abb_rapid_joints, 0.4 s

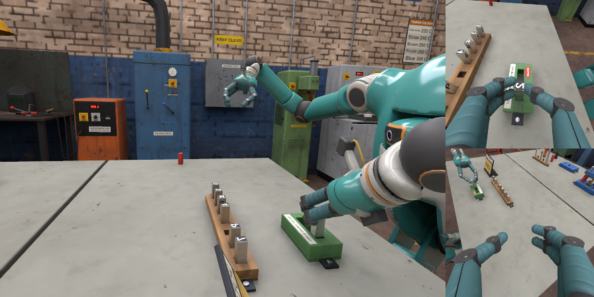R joints 1 71 56 100 114 -93 45, 384 -480 240, 53 57 -63, 77 -63 9, 39, tips 0 -29 145, 12 27 146, -12 27 146. L joints 71 63 -55 106 -62 55 -146, 448 52 74, -11 -77 -63, -99 15 -1, 10, tips 0 14 145, 12 -13 146, -12 -14 146. Torso joints 442. Base. Camera 762 390 273, -35 -91 -21, -94 35 3
T_ROB_R: MoveAbsJ [1.3,71.0,56.3,100.3,113.6,-92.8,44.8], vmax, fine, tool0;
T_ROB_R: g_MoveTo 38.9;
T_ROB_R: Set_thumb [0.0,-28.6,145.1];
T_ROB_R: Set_index [11.5,27.4,146.2];
T_ROB_R: Set_middle [-11.5,27.4,146.2];
T_ROB_L: MoveAbsJ [71.5,63.3,-54.5,105.8,-62.2,55.1,-145.8], vmax, fine, tool0;
T_ROB_L: g_MoveTo 10.5;
T_ROB_L: Set_thumb [0.0,14.0,144.6];
T_ROB_L: Set_index [11.5,-13.4,145.9];
T_ROB_L: Set_middle [-11.5,-13.7,146.0];
Set_torso [442.3];
Set_base [0.0,0.0,0.0];

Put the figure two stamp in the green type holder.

T_ROB_R: g_MoveTo 39.4;
T_ROB_R: Set_thumb [0.0,-28.9,145.2];
T_ROB_R: Set_index [11.5,27.8,146.2];
T_ROB_R: Set_middle [-11.5,27.8,146.2];
T_ROB_L: MoveAbsJ [70.8,62.8,-54.9,105.1,-62.7,55.1,-146.6], vmax, fine, tool0;
T_ROB_L: g_MoveTo 0.0;
T_ROB_L: Set_thumb [0.0,-2.7,136.8];
T_ROB_L: Set_index [11.5,0.4,140.0];
T_ROB_L: Set_middle [-11.5,0.0,140.2];
